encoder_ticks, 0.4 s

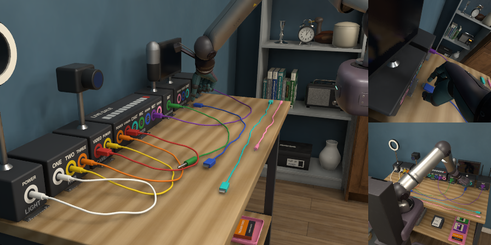R joints 32 62 19 82 90 -42 -35, 623 -284 842, 29 0 -96, -1 -100 0, 15, tips 15 26 124, 15 69 125, 6 43 74, -10 40 66, -21 39 59. Torso joints 727. Base. Camera 184 998 1196, 33 -89 -32, -94 -35 0
2410,2756,2265,2985,3073,1569,1646,15,15,26,124,15,69,125,6,43,74,-10,40,66,-21,39,59,727,0,0,2048

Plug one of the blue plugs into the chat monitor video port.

2420,2700,2251,3065,3033,1581,1760,17,15,25,124,14,70,125,6,44,74,-10,40,66,-21,39,59,727,0,0,2048
